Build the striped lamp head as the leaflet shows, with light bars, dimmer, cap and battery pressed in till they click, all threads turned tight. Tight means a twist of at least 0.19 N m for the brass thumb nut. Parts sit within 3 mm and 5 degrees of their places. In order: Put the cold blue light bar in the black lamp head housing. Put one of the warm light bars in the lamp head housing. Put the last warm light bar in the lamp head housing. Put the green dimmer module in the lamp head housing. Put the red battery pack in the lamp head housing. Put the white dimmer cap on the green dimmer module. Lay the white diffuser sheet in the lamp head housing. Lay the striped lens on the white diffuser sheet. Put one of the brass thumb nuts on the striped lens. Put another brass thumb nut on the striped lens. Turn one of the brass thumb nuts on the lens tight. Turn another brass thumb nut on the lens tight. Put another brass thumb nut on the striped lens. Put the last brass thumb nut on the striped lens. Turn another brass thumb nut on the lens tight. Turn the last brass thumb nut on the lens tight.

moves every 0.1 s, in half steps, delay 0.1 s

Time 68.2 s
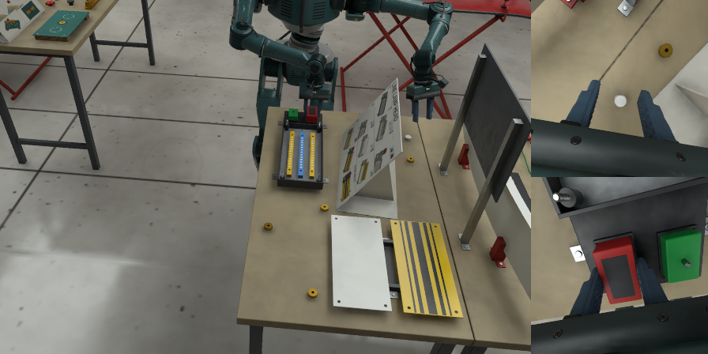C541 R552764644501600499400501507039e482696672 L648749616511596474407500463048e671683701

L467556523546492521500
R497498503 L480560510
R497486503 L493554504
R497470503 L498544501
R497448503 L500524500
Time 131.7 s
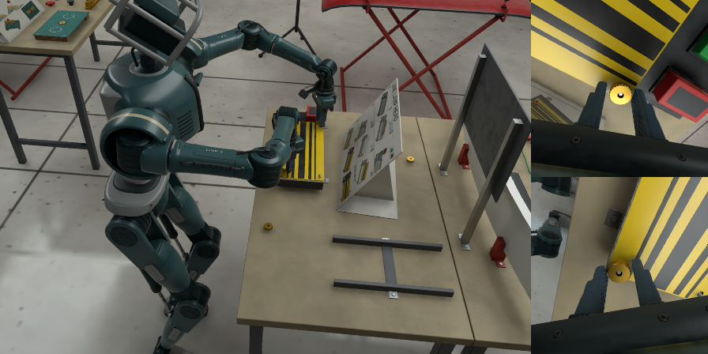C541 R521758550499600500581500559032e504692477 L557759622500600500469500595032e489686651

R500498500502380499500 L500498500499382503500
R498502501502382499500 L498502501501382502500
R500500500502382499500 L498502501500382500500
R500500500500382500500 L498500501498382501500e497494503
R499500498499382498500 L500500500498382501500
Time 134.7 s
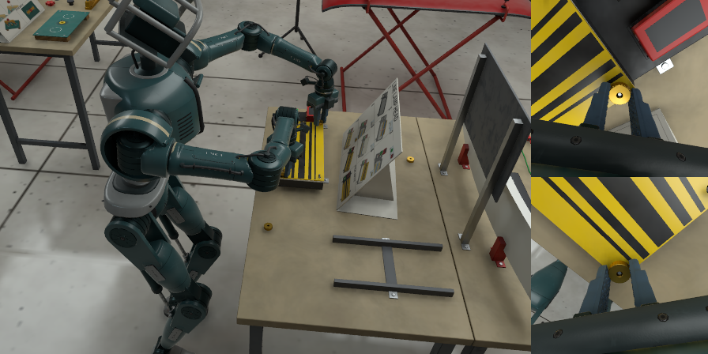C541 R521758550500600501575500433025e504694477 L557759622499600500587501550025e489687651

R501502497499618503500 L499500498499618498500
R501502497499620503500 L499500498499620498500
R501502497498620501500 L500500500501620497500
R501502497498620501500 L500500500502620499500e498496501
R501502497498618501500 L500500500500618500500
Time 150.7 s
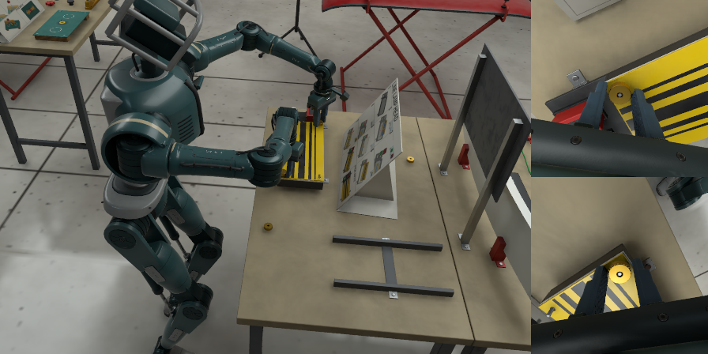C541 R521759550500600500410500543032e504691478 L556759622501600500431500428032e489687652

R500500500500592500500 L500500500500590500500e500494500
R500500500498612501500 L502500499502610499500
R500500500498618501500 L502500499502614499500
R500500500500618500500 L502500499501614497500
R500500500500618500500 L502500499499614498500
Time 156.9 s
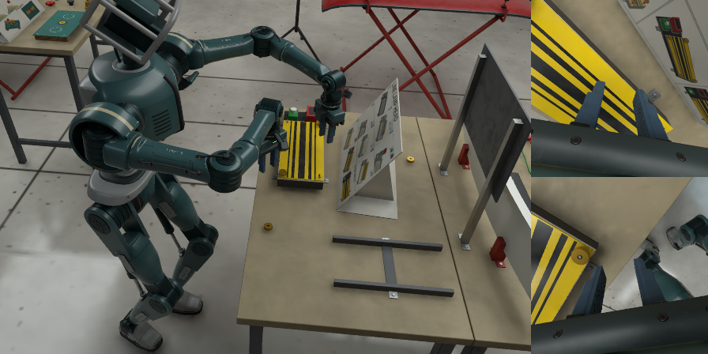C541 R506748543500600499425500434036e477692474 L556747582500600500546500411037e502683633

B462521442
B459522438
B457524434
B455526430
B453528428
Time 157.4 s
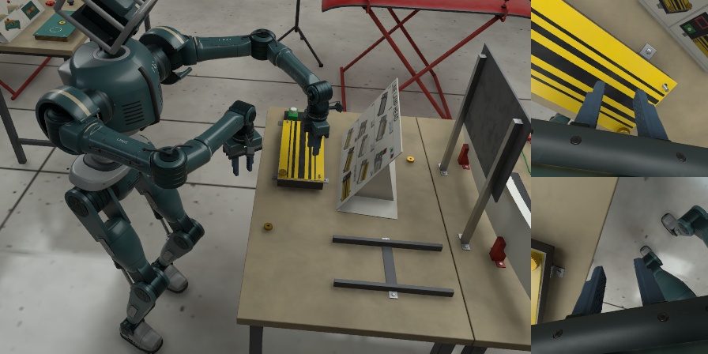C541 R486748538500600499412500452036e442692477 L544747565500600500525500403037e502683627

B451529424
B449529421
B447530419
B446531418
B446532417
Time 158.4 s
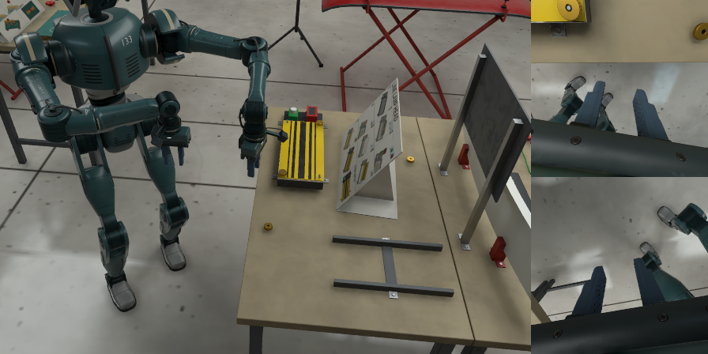C541 R431748548500600499401500511036e360692524 L494747537500600501465500406037e495683612

B444533414
B444533414
B446532416
B447531417
B448530420
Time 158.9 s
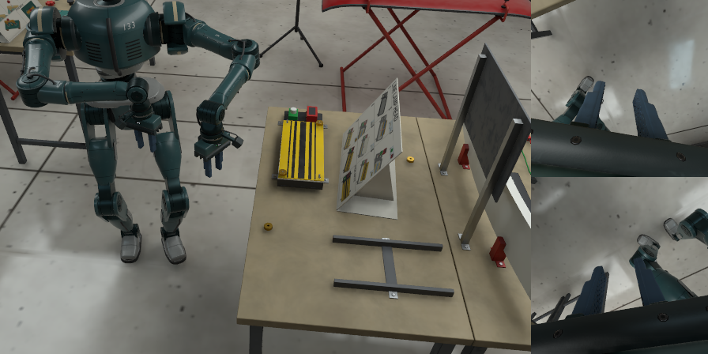C541 R408748567500600499409500542036e332692566 L463747536500600501437500422037e488683607

B449530421
B451529425
B453528427
B455525431
B457524434
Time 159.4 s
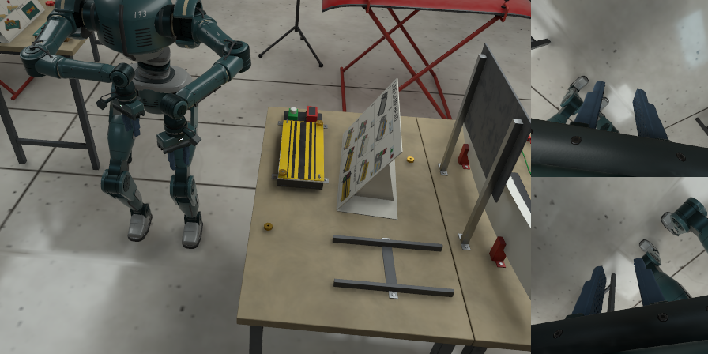C541 R393748589500600499425500567036e320692610 L437747544500600500417500444037e481683604

B459523437
B462521442
B465519446
B468518451
B470516455
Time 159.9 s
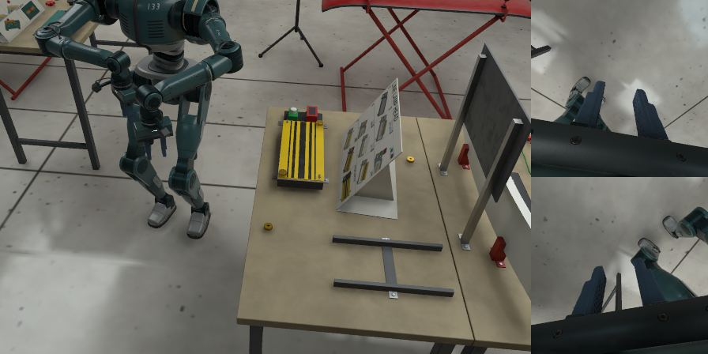C541 R385748609499600499442500582036e319692645 L418747555500600500407500464037e475683603

B473514460
B477512465
B480510470
B484509476
B487507481
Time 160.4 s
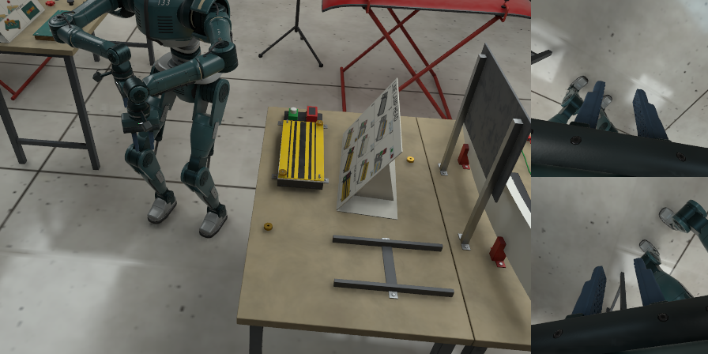C541 R383748622499600500455500589036e323692668 L407747564500600500402500478037e471683603

B491504487
B495502492
B497501497
B495503499
B488505500
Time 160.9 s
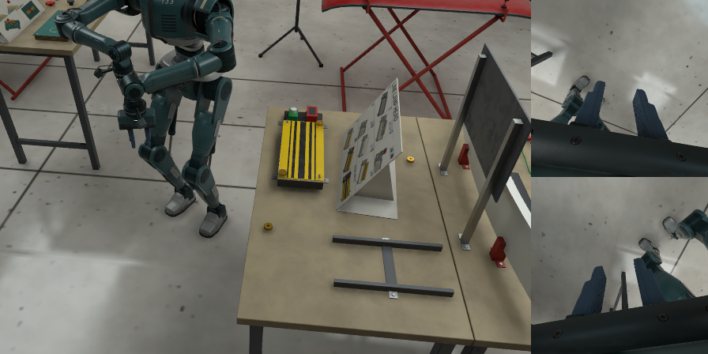C541 R383748626499600500459500591036e325692675 L405747567500600500402500482037e470683604

B480509499
B472512499
B466515498
B459518498
B453521498
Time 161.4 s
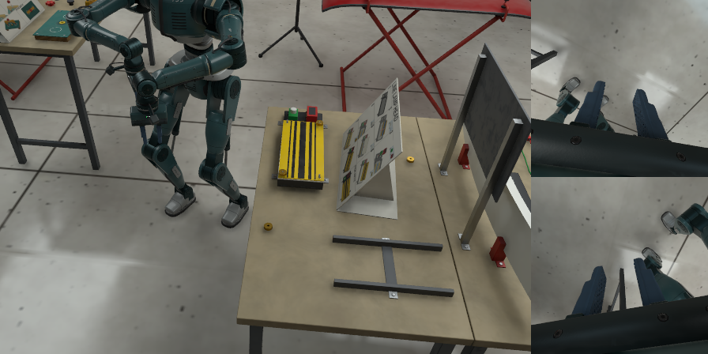C541 R393748633499600500459500591036e335692682 L415747574500600500402500483037e480683611

B448523498
B445525497
B441527497
B438528497
B436529497
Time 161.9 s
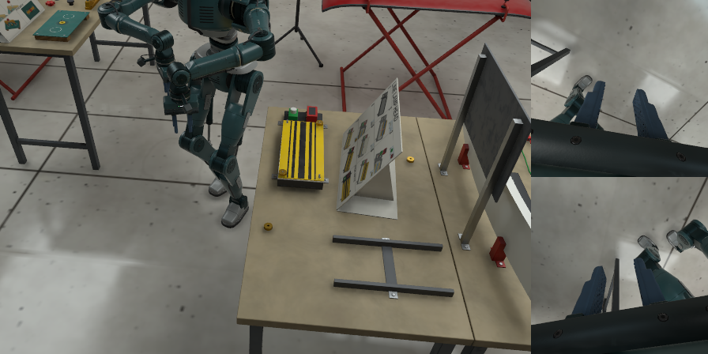C541 R418748650499600500460500592036e361692700 L439747591500600500401500484037e505683627

B435529497
B435529497
B435529497
B437528497
B440526497
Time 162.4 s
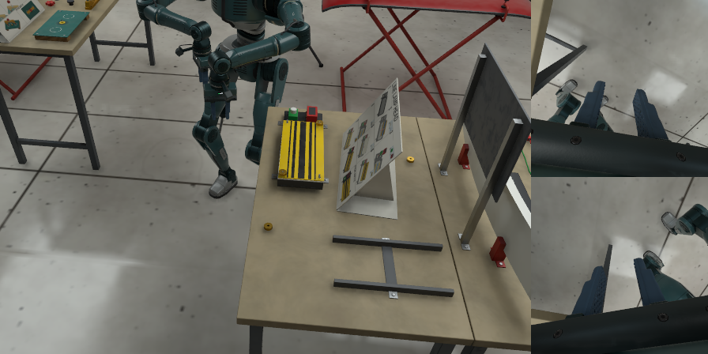C541 R449748672499600500461500592036e393692722 L470747612500600500401500485037e536683647

R500500500499500498500 B444525497
B448524497
B453521498
B458518498
B464516498
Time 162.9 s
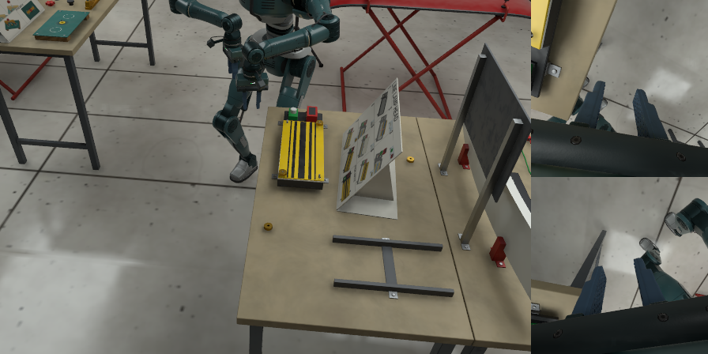C541 R476748690500600499462501593036e419693740 L496747629500600500401500486037e562683664

B471513499
B479509499
R497502499 B487506499
B494503500
B501504506
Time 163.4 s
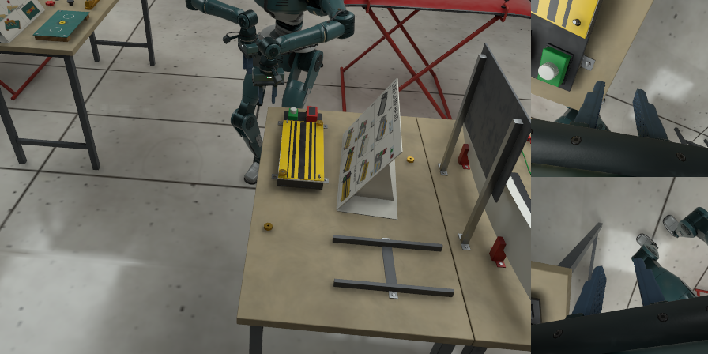C541 R489748698500600499463501593036e432693749 L508747638500600500401500486037e574683672

B509510518
B516519532
B520526544
B523531552
B525532555
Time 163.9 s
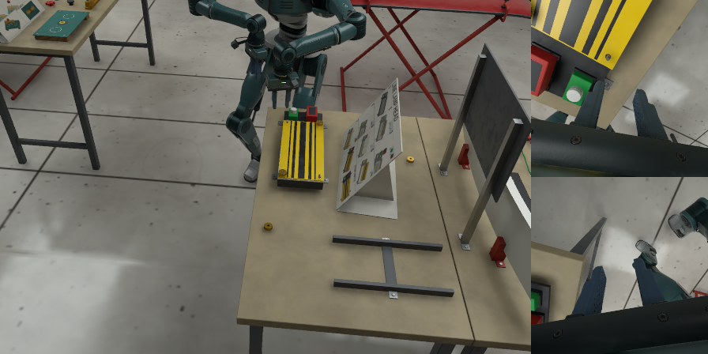C541 R499748686500600499455501589036e439693732 L524747628500600500402500478037e587683668

B525532554
B522528548
B517523539
B512515526
B505506512
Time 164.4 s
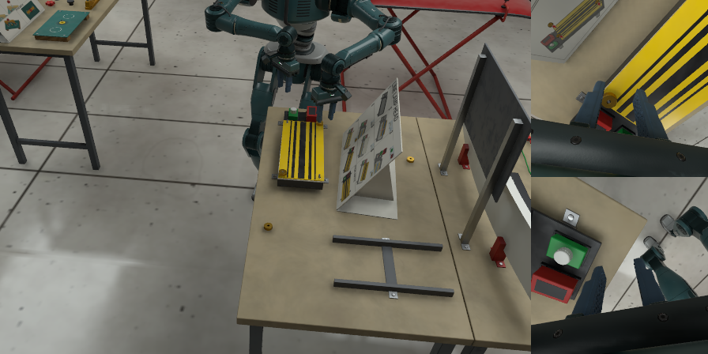C541 R527748664500600500439500579036e459693698 L562748611500600501408500460037e617683663

hold
hold
hold
hold
hold
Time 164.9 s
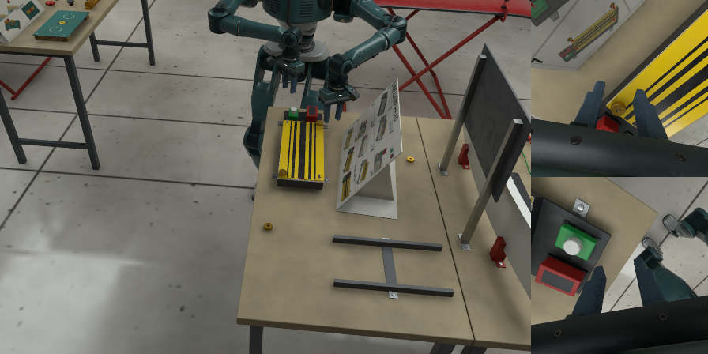C541 R530748663500600499437501578036e461693695 L566747611500600500409500458037e619683663

hold
B501500499
B507504492
B519509481
B528513472
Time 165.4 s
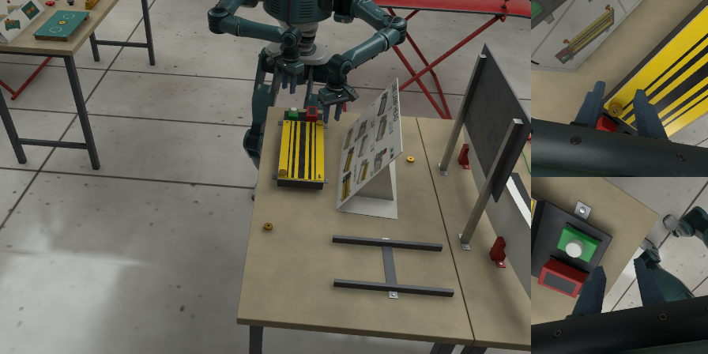C541 R529747661500600499439501579036e461693695 L564747608500600500408500460037e619683661

B527512473
B516508484
hold
hold
hold
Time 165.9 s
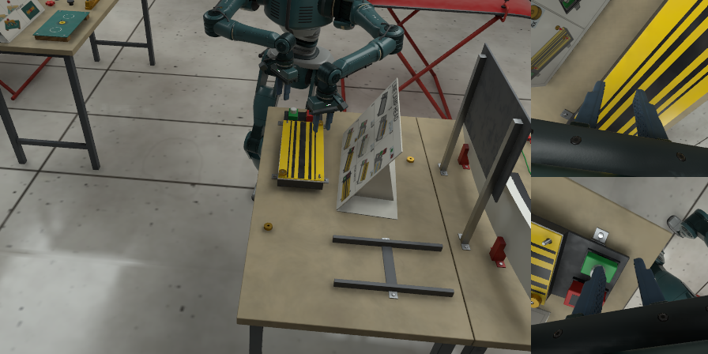C541 R523748651500600500444500583036e458693689 L556747597500600500406500465037e613683644

hold
hold
hold
L520480496500490500514
L539458490500480500500
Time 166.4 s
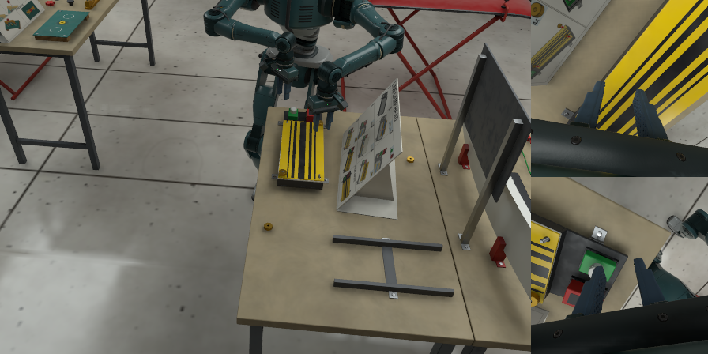C541 R523748652500600499443500582036e458693689 L556747597500600500406500465037e613683645

L560436485500470500500
L574422481500462500500
L581414479500456500500
L584412480500456500500
L584412480500456500500
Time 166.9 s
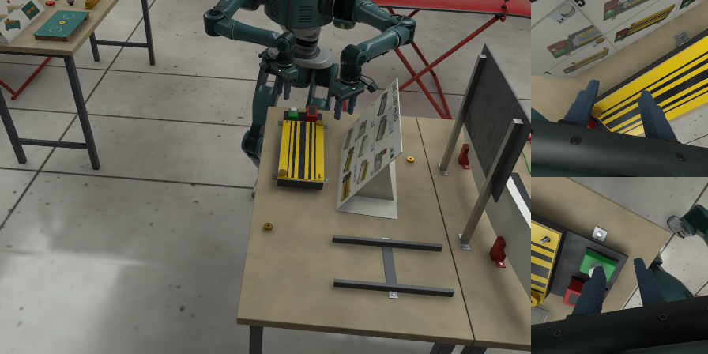C541 R524748652500600499443501582036e458693689 L574728592500600500423500436051e622677649

L584412480502456499500
L586412479502456499500
L589416483500454500500
L598434498500446500500
L607456514500436500500
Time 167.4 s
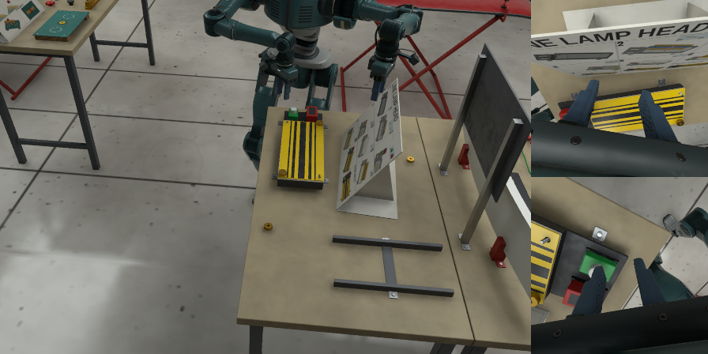C541 R523748652500600499443500583036e458693689 L597704587499600500457500410051e627669653

L616478529500430500500
L617494539502428499500
L617500545501426497500
L614502544500428500500e559512553
L608514537500428500500
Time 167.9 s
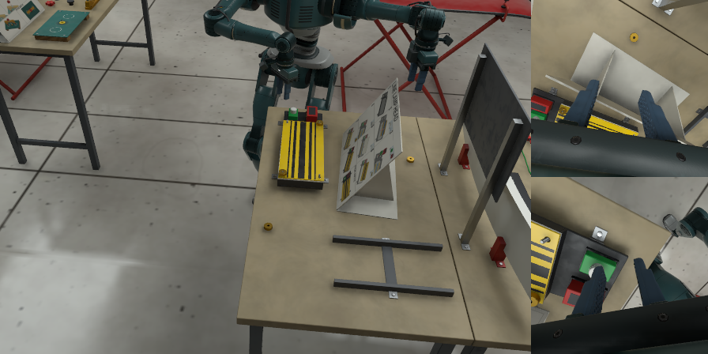C541 R524748652500600499443500582036e458693689 L629700596500600500522500402051e643671664

L593534529502432499500
L552570505502458499500
L511602482
L487618471
L482618468
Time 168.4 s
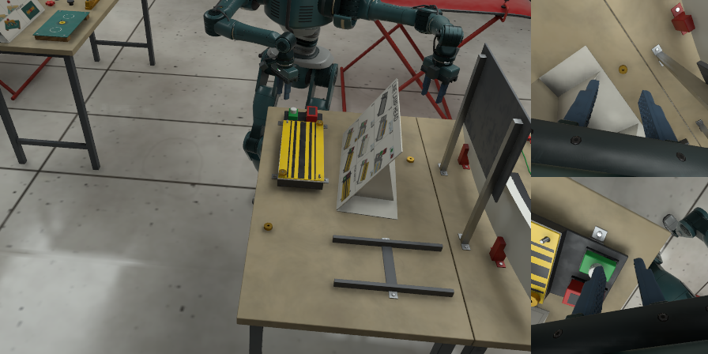C541 R523748652500600499443500583036e458693689 L644717598500600500558500418051e651677672

L479616467
L479616467
L480612471
L483604474498500501500e474522470
L488588483e478518476
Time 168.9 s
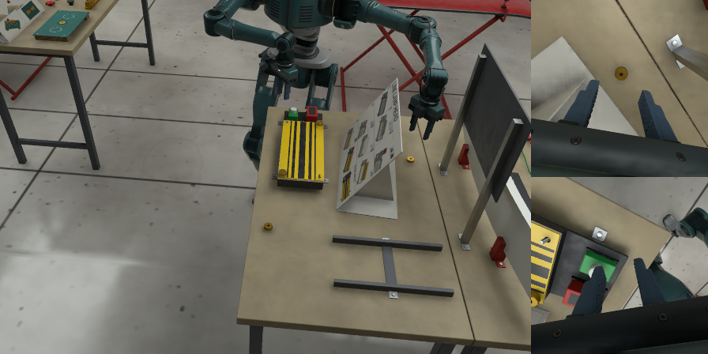C541 R523748652500600499443501582036e458692689 L639748590500600501557501418051e646683665

L493574490
L496560495
L499548498
L500528500
L500510500499500498500
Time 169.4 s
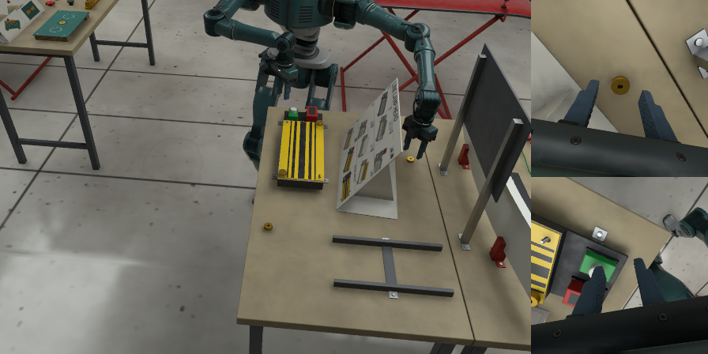C541 R524748652500600499443501582036e458693689 L637766589500600500557500418051e641689661

hold
hold
L499512498
L499524496501500502500
L499530496
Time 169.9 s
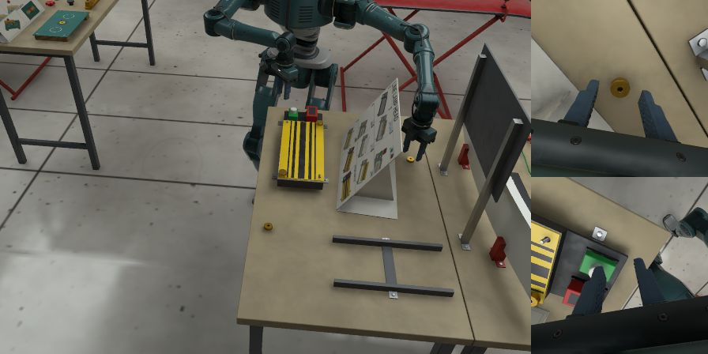C541 R523748652500600499443501582036e458693689 L637768588500600500557500418051e640689660

L499526496
L499516498
hold
hold
L500500500500500500460
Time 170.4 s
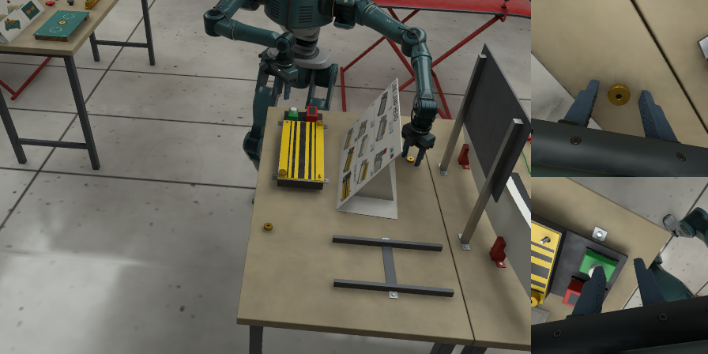C541 R524748652500600499443500582036e458693689 L637772588500600500557500418051e638692659

L500500500500500500460
L500500500500500500460
L500500500500500500462
hold
hold
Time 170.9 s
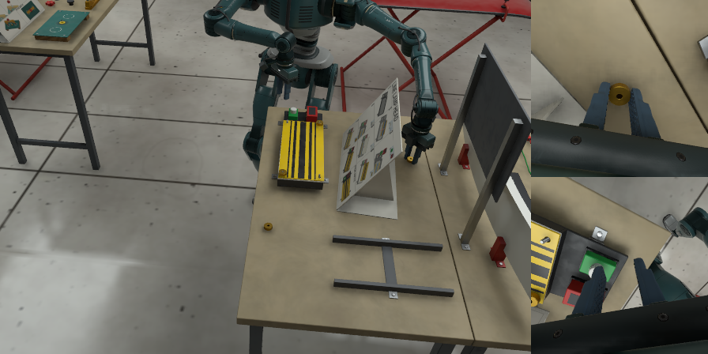C541 R523748652500600499443500582036e458693689 L637772588500600500557500418025e638692659

hold
hold
L498476501
L498450501
L501422502
L501404502
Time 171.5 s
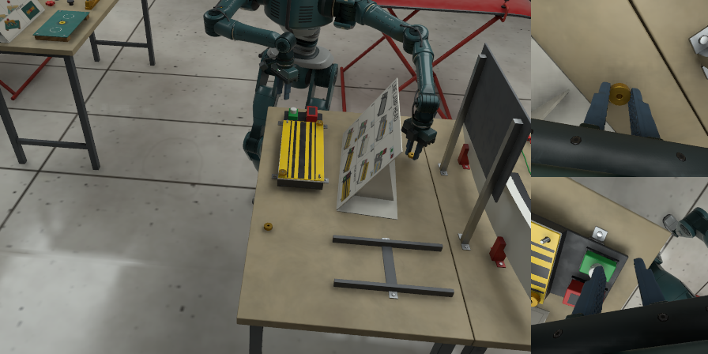C541 R523748652500600499443500582036e458693689 L637765588500600500557500418024e640690660

L500394500500498500500
L500392500500496500500
L501386497502486499500
L501380497502474499500
L501378497500470500500e490456495
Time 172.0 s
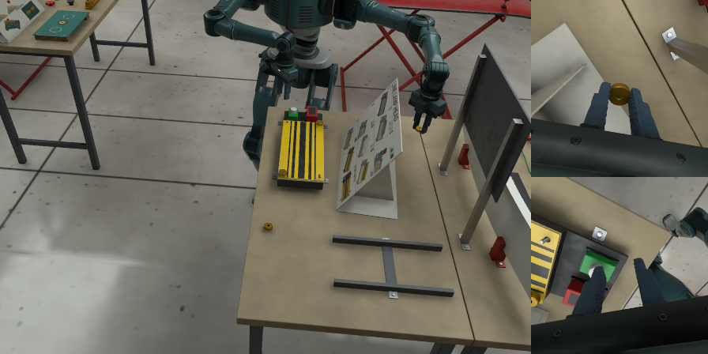C541 R524748652500600499443500582036e458693689 L637736587500600500564500423024e643681663

L501376496500470500500
L499374496502470499500
L491380499502470499500
L459402502500472500500
L421430508500474500500
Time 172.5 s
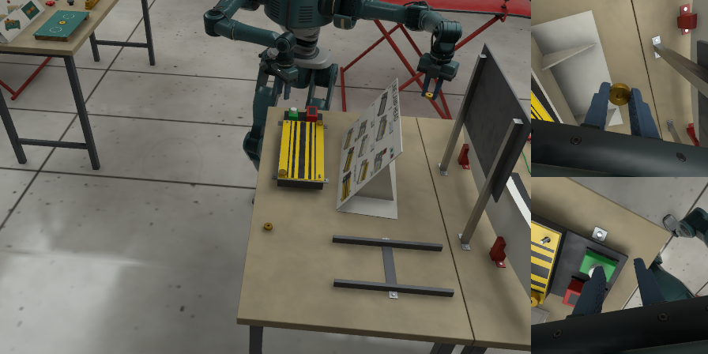C541 R523748652500600499443500582036e458693689 L636703587500600500583500444024e637669660

L393466513502478499500
L380492517503484501500
L376506520503486501500
L383516526501486502500e492498496
L402542543500488500500
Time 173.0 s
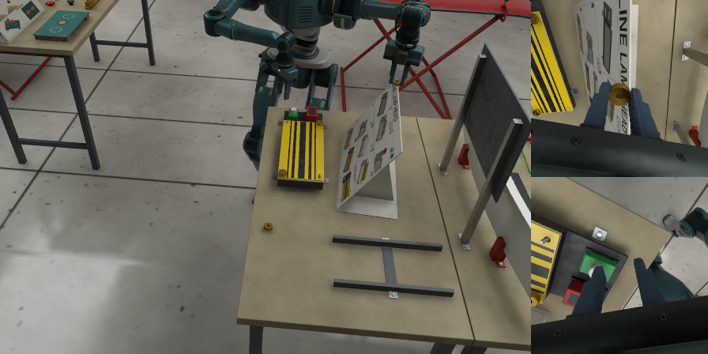C541 R524748652500600499443500582036e458693689 L606697591501600500592499460024e633666658

L425568561
L447588571501496502500
L458594574
L463592575503498503500
L465588570503498501500
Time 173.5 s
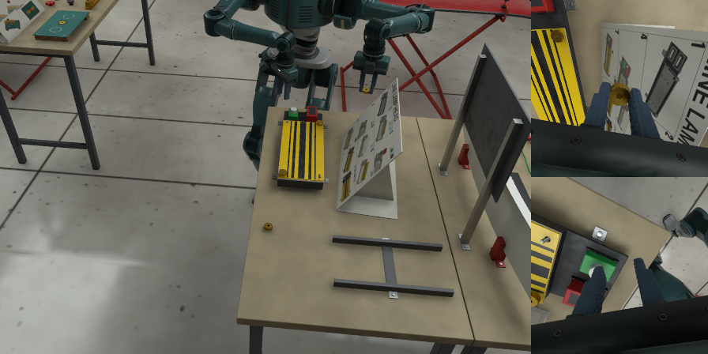C541 R524748652500600499443500582036e458693689 L590716608501600499593499464024e640672661

L474572556501498502500
L482552541501498502500
L488528523
L496510508
hold
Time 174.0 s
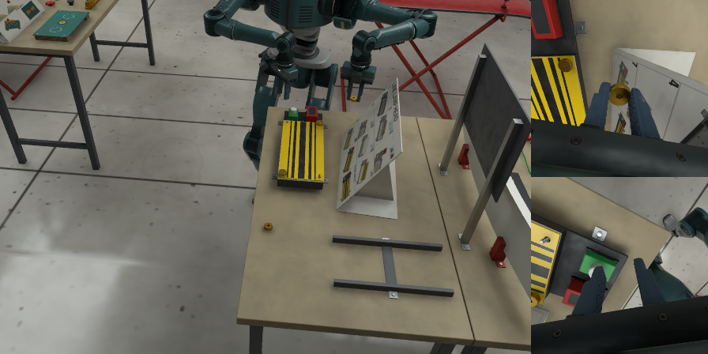C541 R524748652500600499443500582036e458693689 L584730620500600500594500466024e645677664

hold
B500499497
B501496488
B502491474
B503486461
B503481449
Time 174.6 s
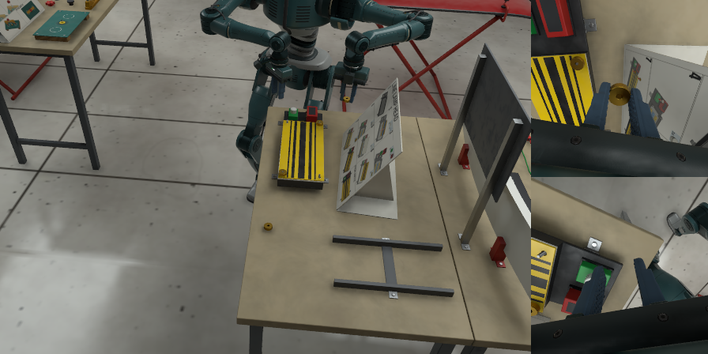C541 R516748653500600499448500585036e454693693 L575731618500600500592500461024e640677661

B504478440
B504476432
B505474427
B505473424
B504473425
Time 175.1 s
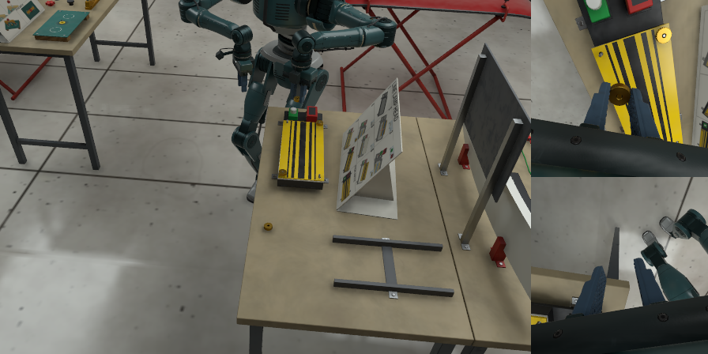C541 R480748666500600499470500595036e431693718 L529730617500600500580500440024e604677644

B504474428
B504477434
B504480441
B503483451
B503487464
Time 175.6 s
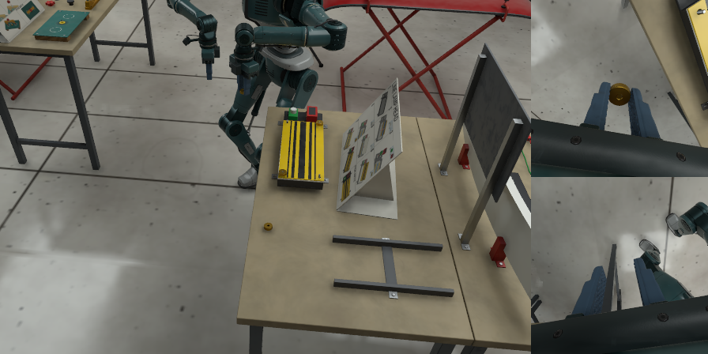C541 R448748687500600499495501600036e413693751 L483730628500600500562500422024e562677635

B502492477
B501496489
B501498500
B503498507
B507495513
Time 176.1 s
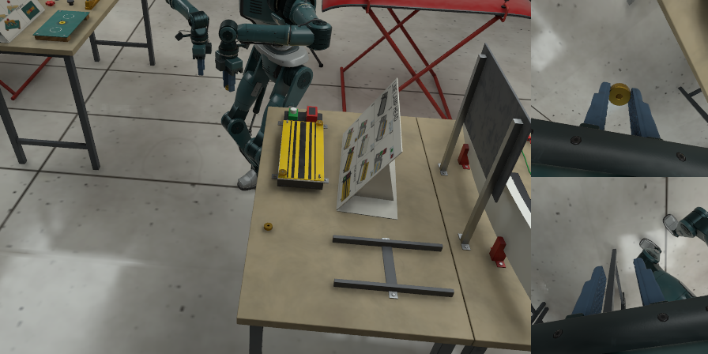C541 R442748693500600499500501600036e409693762 L473730632500600500558500419024e548677635

B510493517
B513491523
B516489528
B519486533
B521485537
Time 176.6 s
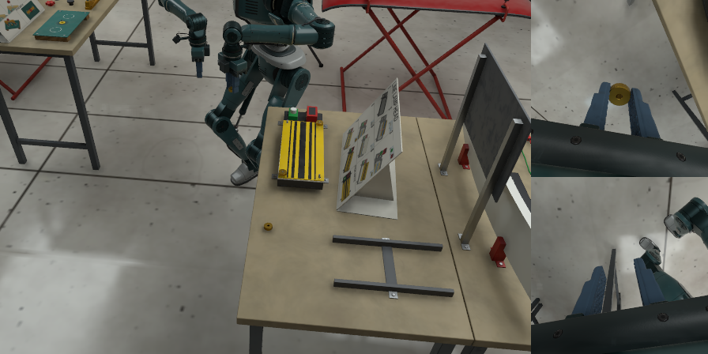C541 R440748687500600500492500600036e402693754 L477730630500600500565500424024e551677638

B524483542
B527482547
B529480551
B532479555
B534477560
